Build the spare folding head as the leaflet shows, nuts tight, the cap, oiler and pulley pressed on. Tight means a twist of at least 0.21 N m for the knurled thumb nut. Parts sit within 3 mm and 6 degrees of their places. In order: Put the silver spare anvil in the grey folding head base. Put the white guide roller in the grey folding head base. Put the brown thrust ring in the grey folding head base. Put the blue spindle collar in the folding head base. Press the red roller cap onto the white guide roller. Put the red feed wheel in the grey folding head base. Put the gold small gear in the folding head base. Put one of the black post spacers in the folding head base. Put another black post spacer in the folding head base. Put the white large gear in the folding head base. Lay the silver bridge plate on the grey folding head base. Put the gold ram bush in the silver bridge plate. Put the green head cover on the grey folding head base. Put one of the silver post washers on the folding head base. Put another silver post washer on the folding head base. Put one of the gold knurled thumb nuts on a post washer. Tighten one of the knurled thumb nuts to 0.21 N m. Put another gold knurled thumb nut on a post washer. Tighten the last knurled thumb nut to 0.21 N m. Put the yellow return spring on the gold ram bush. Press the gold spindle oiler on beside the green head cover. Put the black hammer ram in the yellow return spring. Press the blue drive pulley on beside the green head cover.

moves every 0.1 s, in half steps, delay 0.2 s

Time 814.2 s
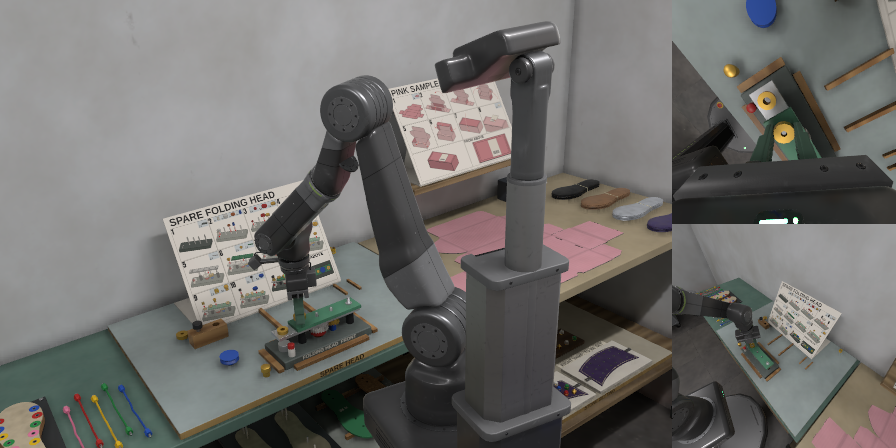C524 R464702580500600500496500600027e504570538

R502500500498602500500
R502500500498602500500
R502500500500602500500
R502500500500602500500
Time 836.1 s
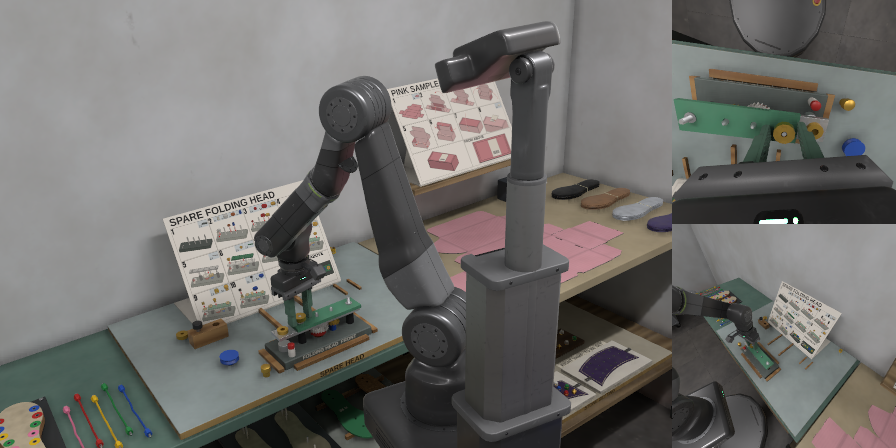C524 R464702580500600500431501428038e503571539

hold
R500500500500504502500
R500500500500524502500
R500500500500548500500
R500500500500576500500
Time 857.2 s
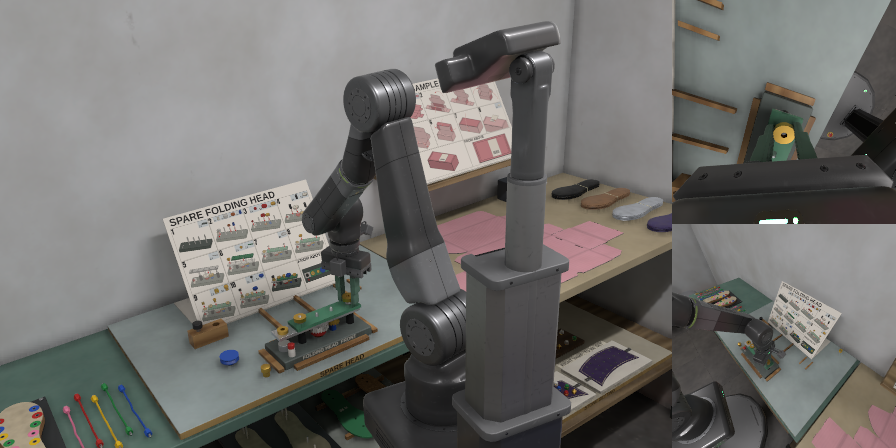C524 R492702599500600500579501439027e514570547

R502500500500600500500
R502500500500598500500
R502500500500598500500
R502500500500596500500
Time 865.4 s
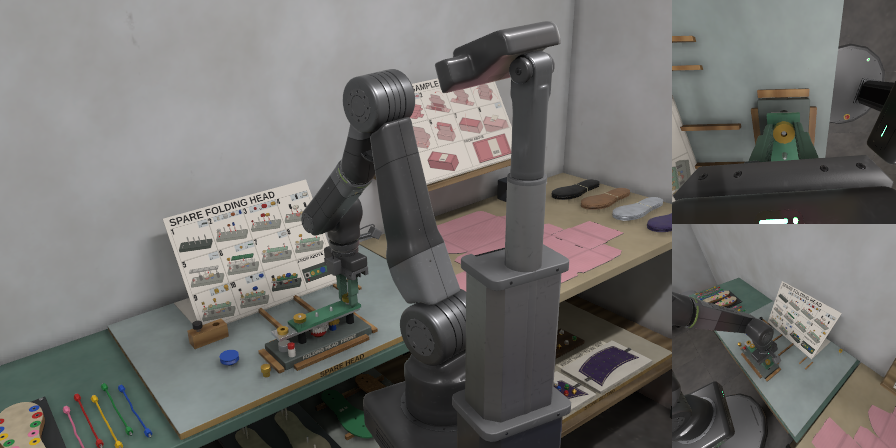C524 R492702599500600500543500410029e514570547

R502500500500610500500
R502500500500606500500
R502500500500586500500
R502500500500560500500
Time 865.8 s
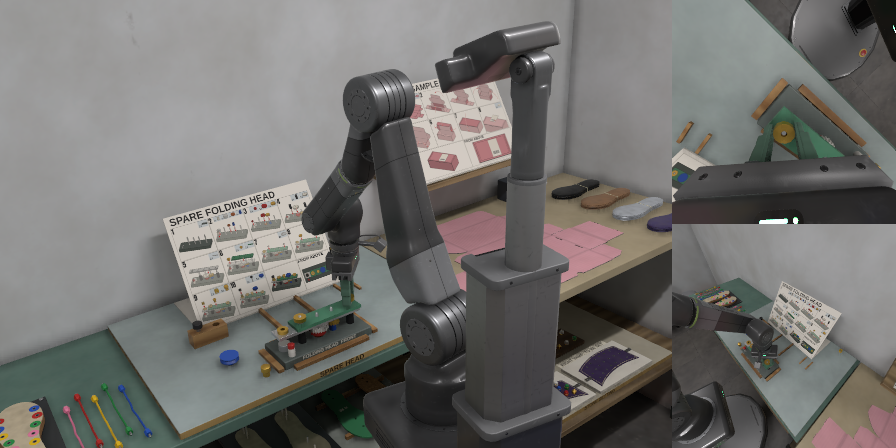C524 R492702599500600500472500404029e514570548

R502500500500532500500
hold
R502500500500502500500
hold
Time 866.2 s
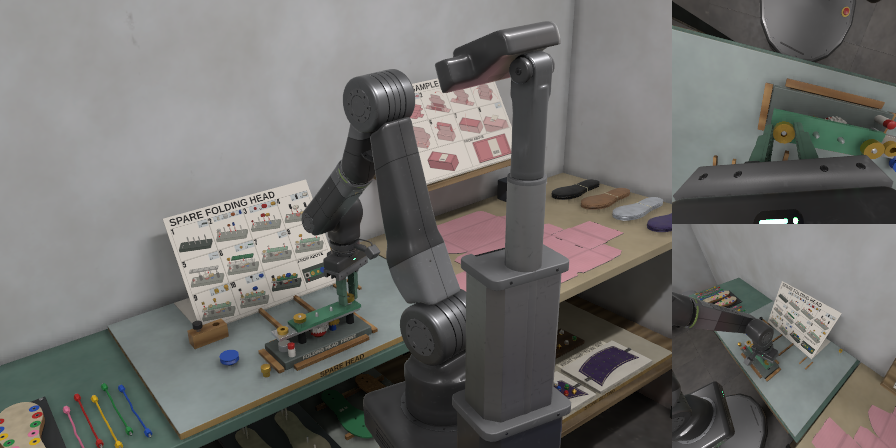C524 R492702599500600500438500422029e514570548

hold
R502500500500498500510
R502500500500498500509
hold
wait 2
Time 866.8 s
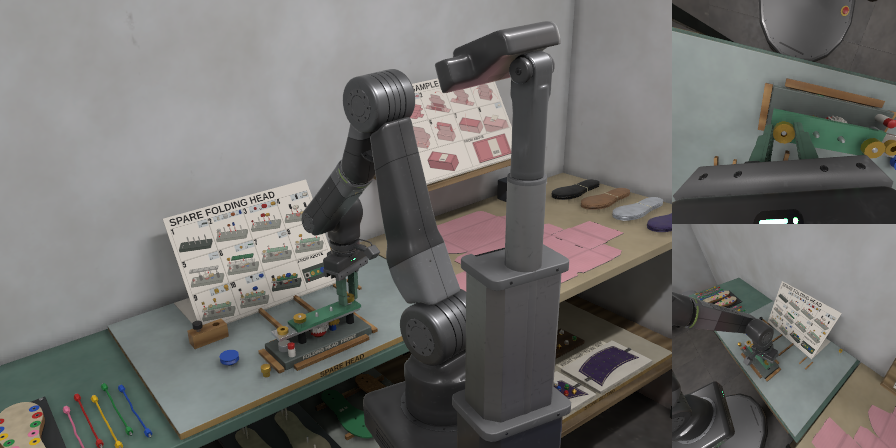C524 R492702599500600500438500422029e514570548

hold
R502498498500496500500
R502498498500476500500
R500498498502452500500
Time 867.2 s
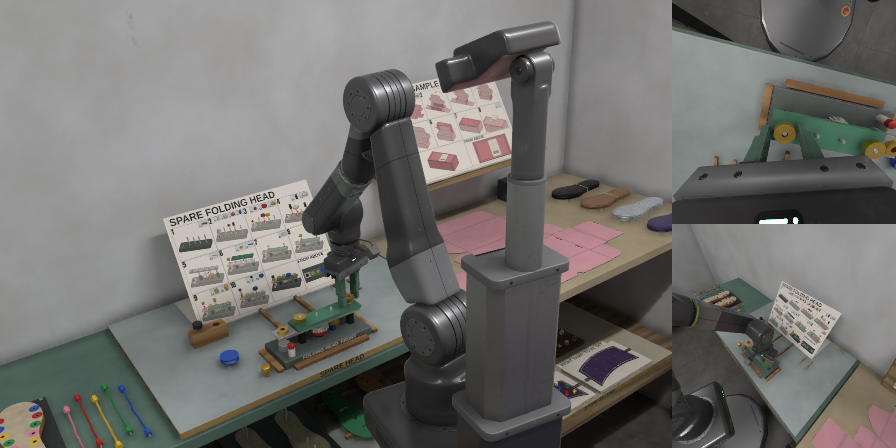C524 R492702599500600500438500422038e514570548

R500500500502424500500
R500500500500402500500
R502500500500394500500
R502498500500392500500
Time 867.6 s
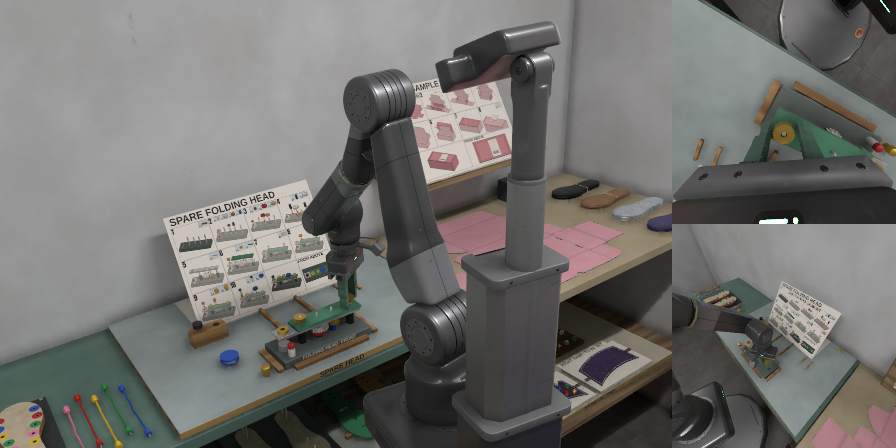C524 R492702599500600500469500405038e514570547

R502498498500392500500
R500500498500392500500
R500500500500392500500
R500498500500392500500
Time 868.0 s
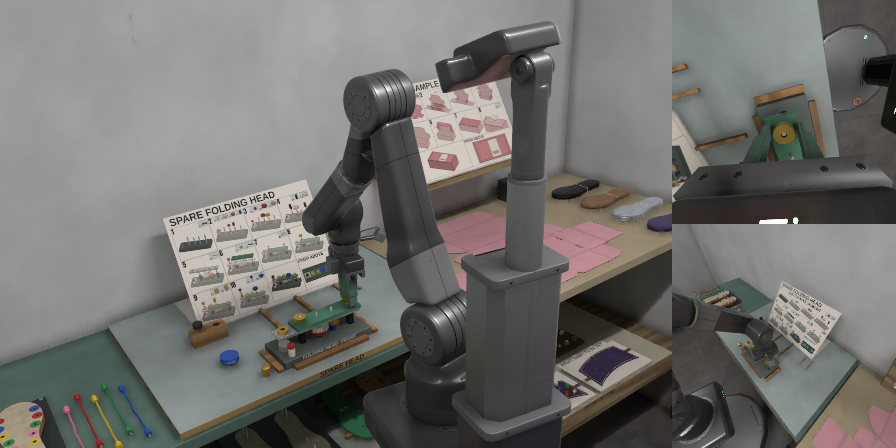C524 R492702599500600500549500413038e514570547

R502498500500392500500
R502500498500392500500
R500500498500390500500
R500500500500390500500
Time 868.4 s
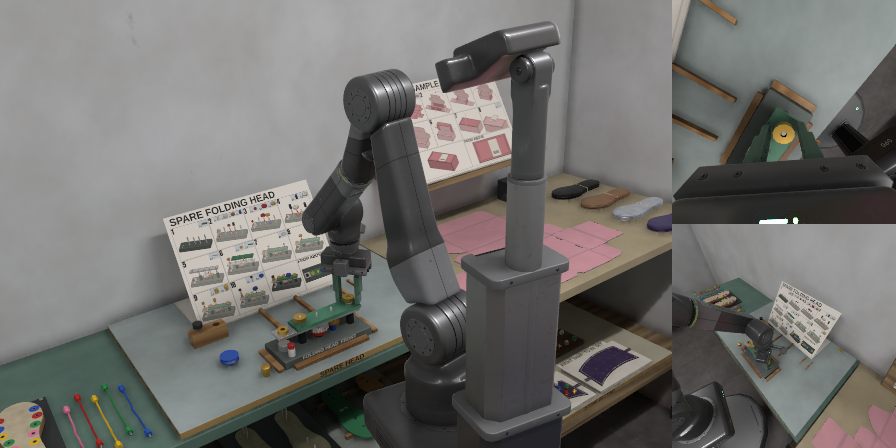C524 R492702599500600500597500477038e514570547

R502498500500392500500
R502498498500392500500
R500500498502392500500
R500500500502392500500
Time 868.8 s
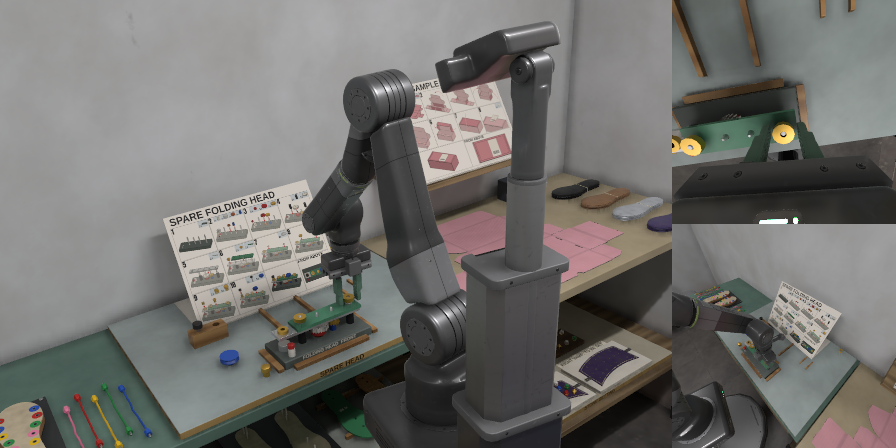C524 R492702599500600500582500557038e514570548

R502498500500392500500
R502498500500392500500
R500500500500390500500
R500500498500390500500
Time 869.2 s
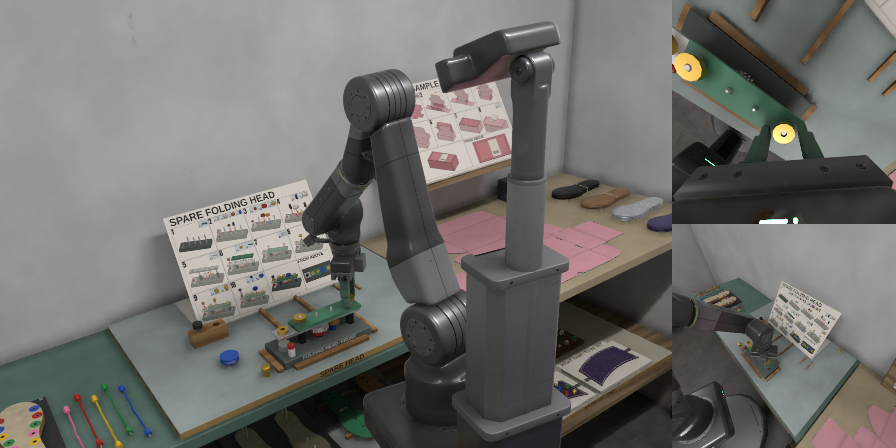C524 R492702599500600500513500599038e514570547

R502500498502392500500
R502498498502392500500
R500498500500392500500
R500500500500392500500
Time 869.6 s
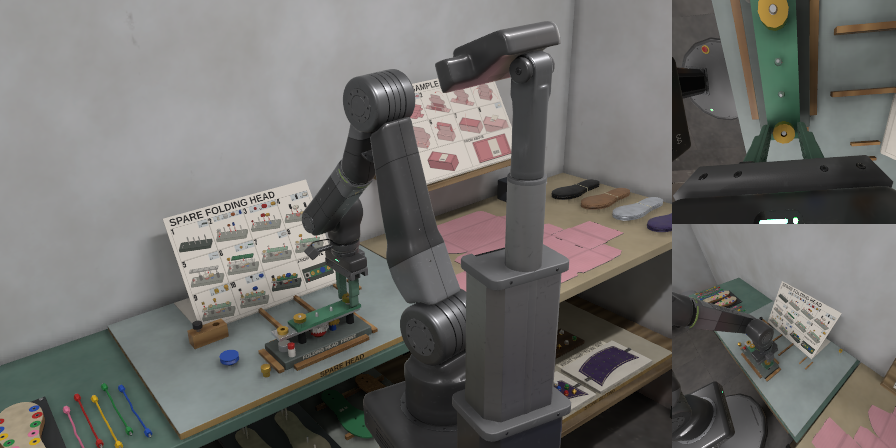C524 R492702599500600500435500576038e514570547

R502500500500392500500
R502498498500394500500
R502498498500414500500
R500500500500440500500
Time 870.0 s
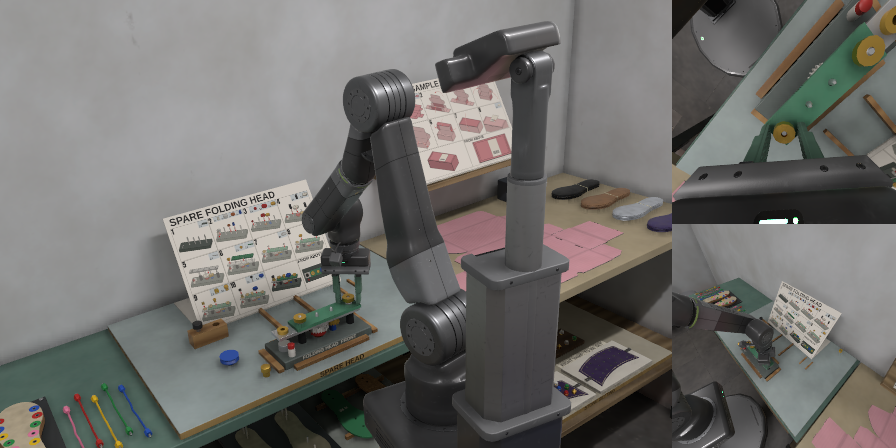C524 R492702599500600500400500503038e514570547

R500500500500468500500
hold
hold
R502498498500500500462
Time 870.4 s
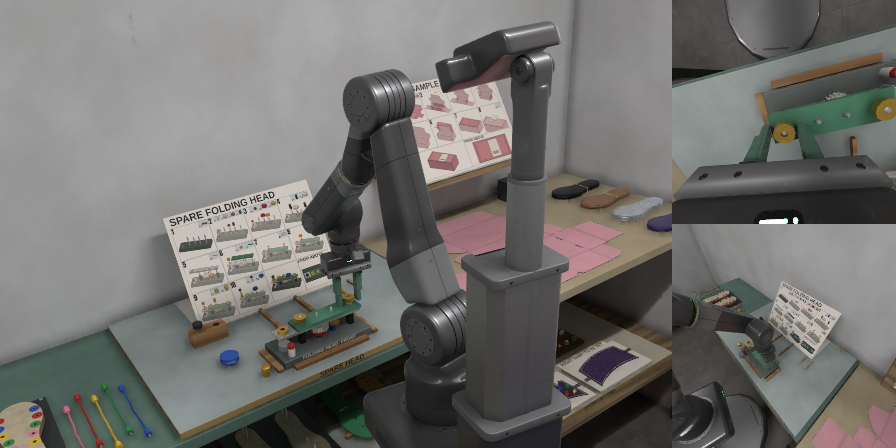C524 R492702599500600500410500457038e514570548

hold
hold
R500500500
hold
R502500500
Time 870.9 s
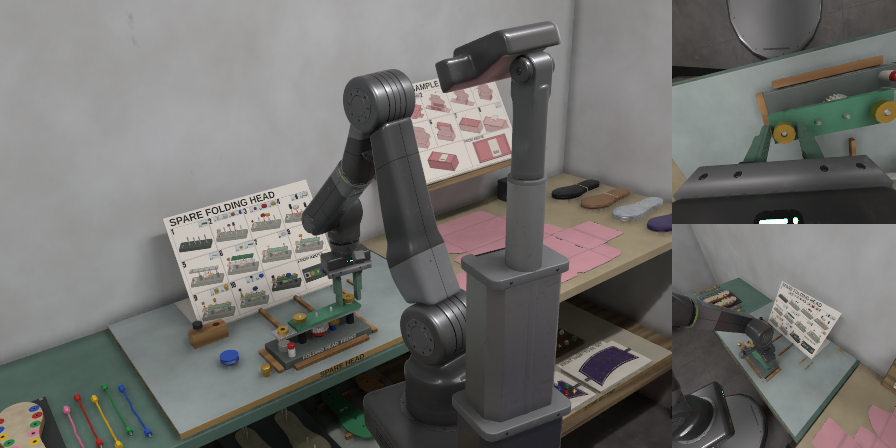C524 R492702599500600500410500456038e514570547

R502500500500504502500
R502500500500524500500
R502500500500548500500
R502500500500576500500
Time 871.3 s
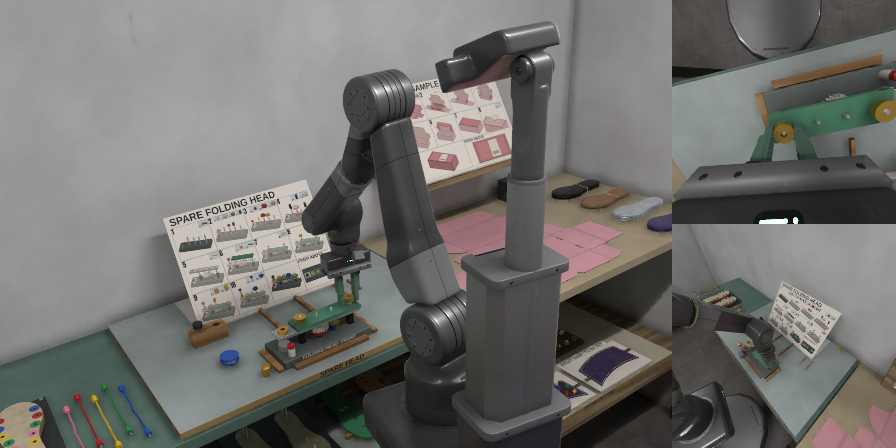C524 R492702599500600500410500457027e514570547

R502500500500598500500
R502500500500606500500
R502500500500608500500
R502500500500608500500
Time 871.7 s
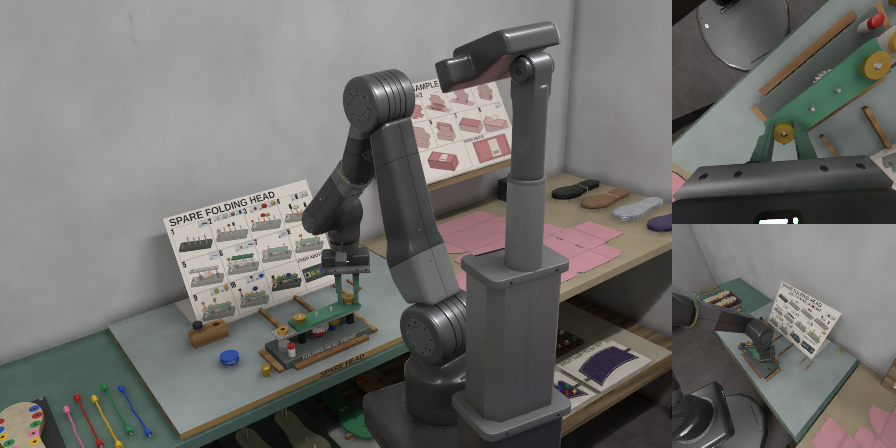C524 R492702599500600500401500510027e514570547

R502500500500608500500
R502500500500610500500
R502500500500610500500
R502500500500608500500
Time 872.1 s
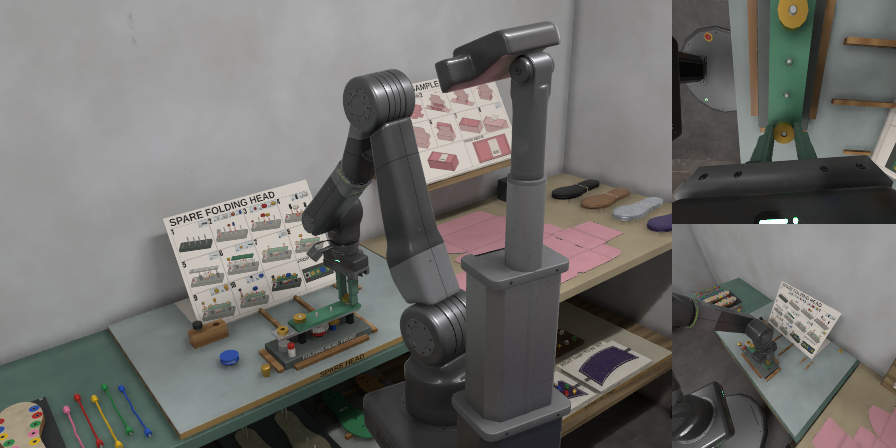C524 R492702599500600500440500580027e514570547

R502500500500608500500
R502500500500608500500
R502500500500608500500
R502500500500608500500
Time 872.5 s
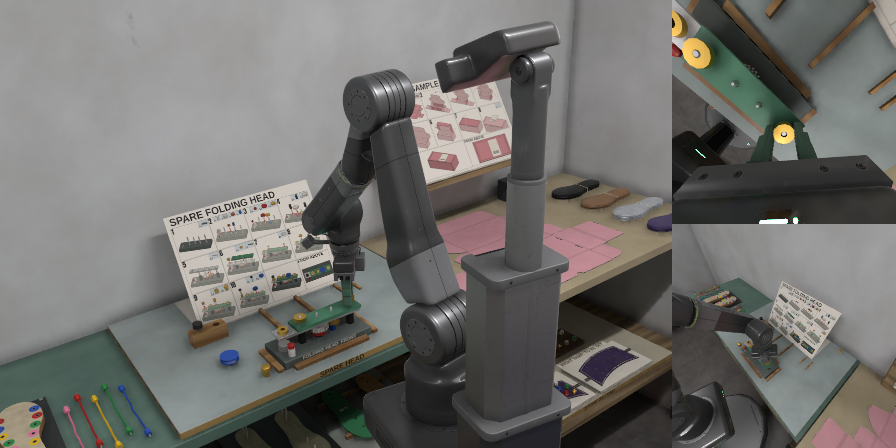C524 R492702599500600500520500598027e514570547

R502500500500608500500
R502500500500610500500
R502500500500610500500
R502500500500608500500
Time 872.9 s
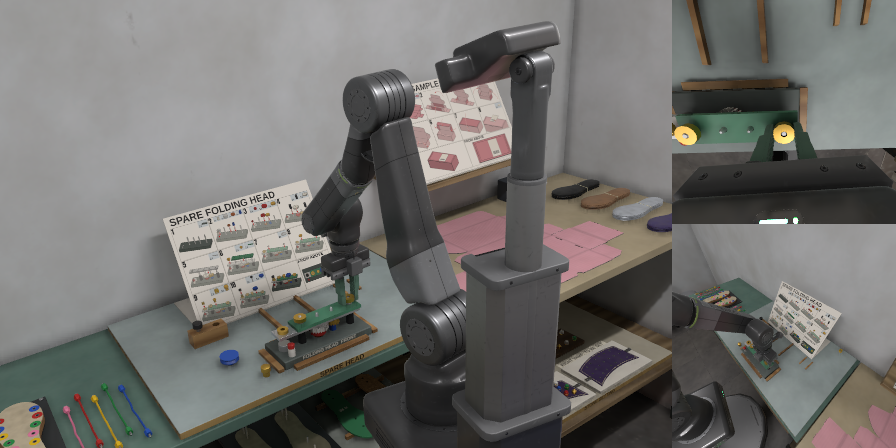C524 R492702599500600500586500552027e514570547

R502500500500608500500
R502500498500608500500
R502500500500608500500
R502500500500610500500
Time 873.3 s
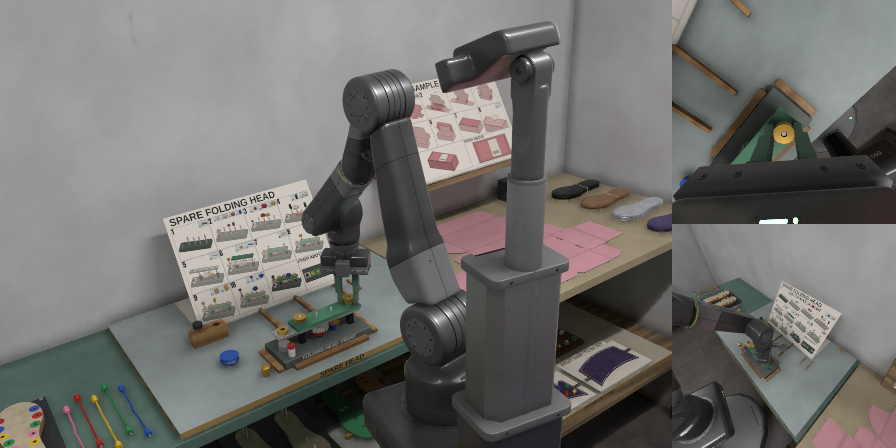C524 R492702599500600500596500471027e513570548

R502500500500610500500
R502500500500608500500
R502500500500608500500
R502500500500608500500
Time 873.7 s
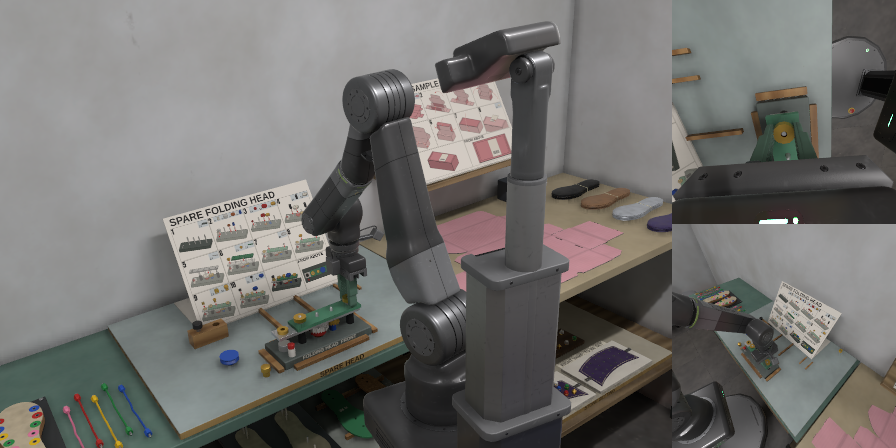C524 R492702599500600500533500406027e513570548

R502500500500606500500
R502500500500586500500
R502500500500560500500
R502500500502532500500
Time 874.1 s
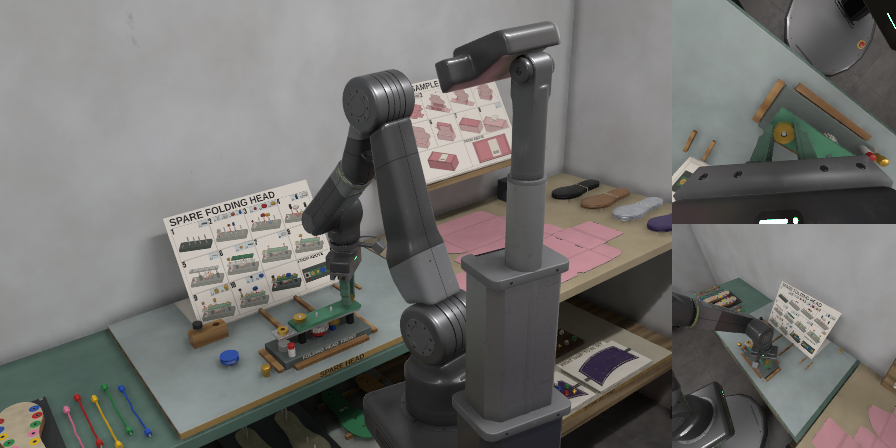C524 R492702599500600500463500407027e513570548

hold
R502500500500502500500
hold
hold
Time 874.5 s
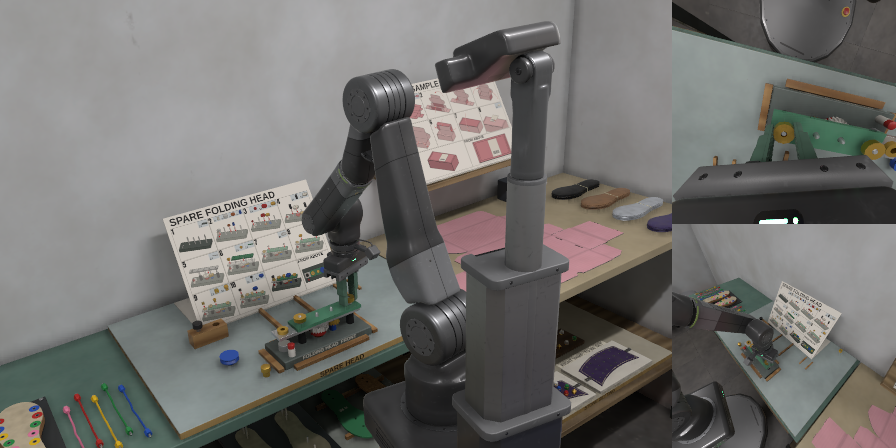C524 R492702599500600500438500421027e514570548

R502500500500500500511
hold
hold
hold
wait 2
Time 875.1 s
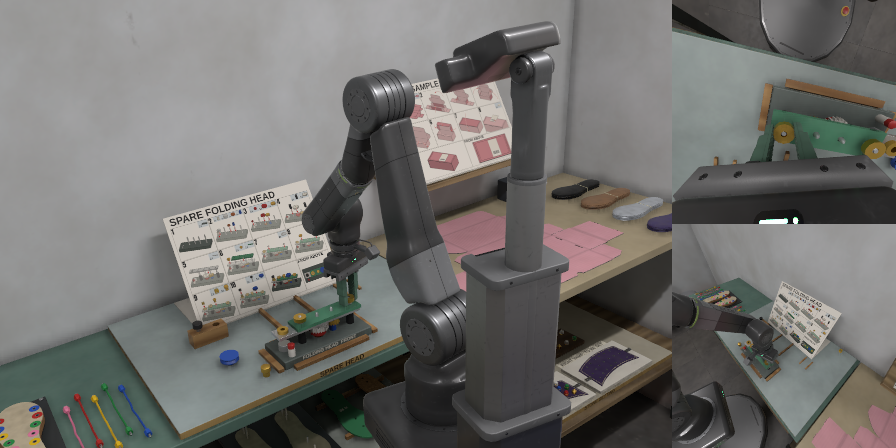C524 R492702599500600500437500422031e514570548

R500498498500496500500
R500498498500476500500
R500500500502452500500
R502500500502424500500
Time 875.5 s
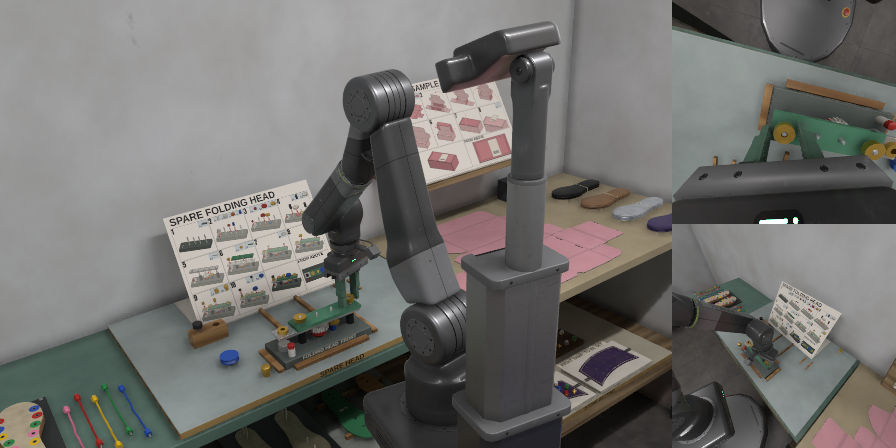C524 R492702599500600500441500420038e514570548

R502498498500402500500
R502498500500394500500
R500500500500392500500
R500500500500392500500
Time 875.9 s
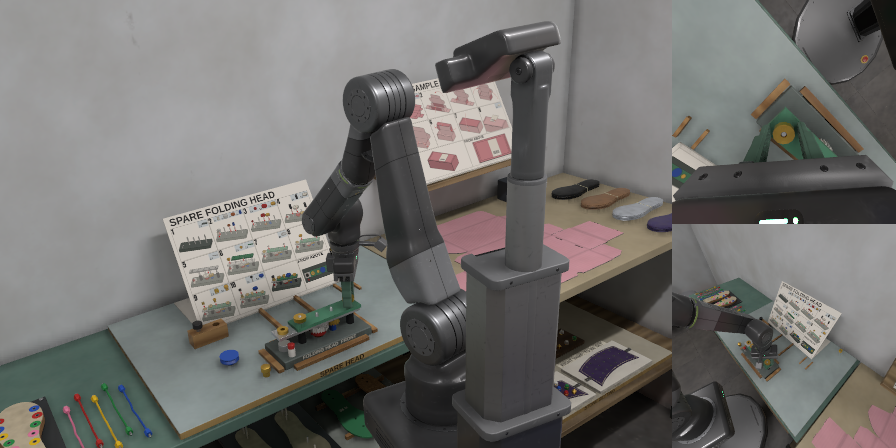C524 R492702599500600500499500400038e514570547

R500500498500392500500
R502498498500392500500
R502498500500390500500
R502500500500390500500
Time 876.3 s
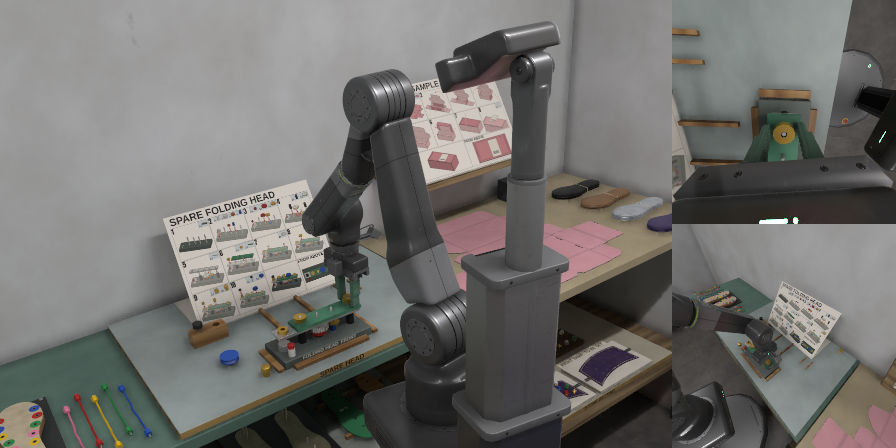C524 R492702599500600500573500432038e513570548

R500500498500392500500
R500498498500392500500
R502498500500392500500
R502500500500392500500
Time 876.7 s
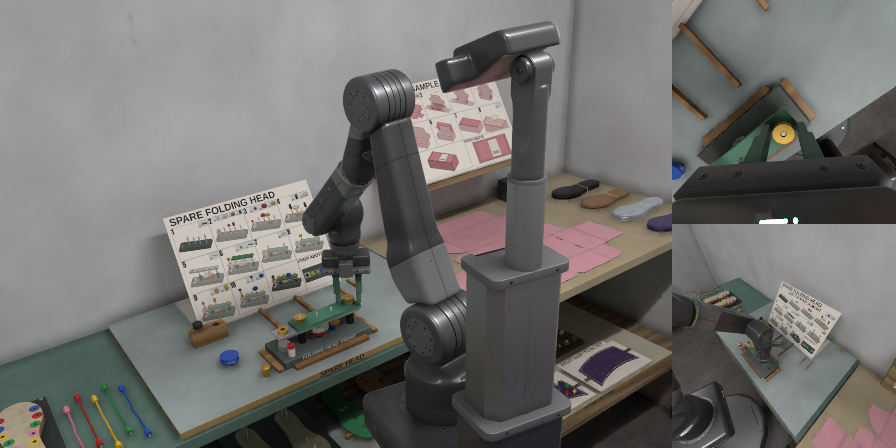C524 R492702599500600500598500519038e514570547

R500500500500392500500
R500500500502390500500
R502500498502390500500
R502498498500392500500
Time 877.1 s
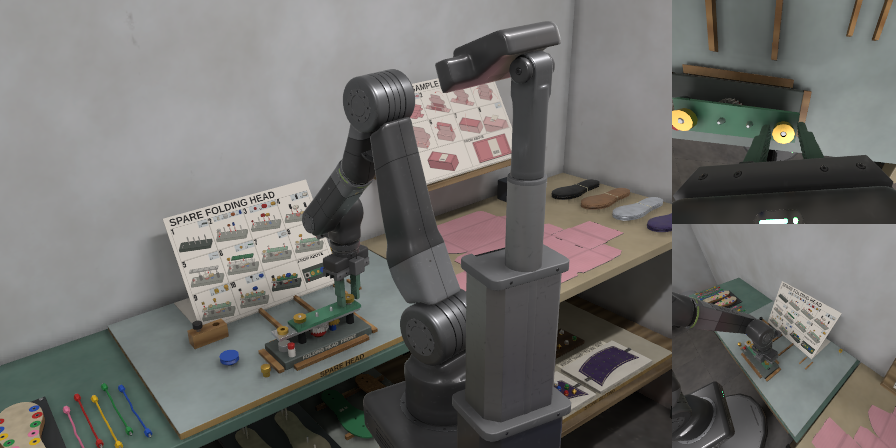C524 R492702599500600500561501579038e514570548

R500498500500392500500
R500500500502392500500
R502500498502392500500
R502498498500392500500
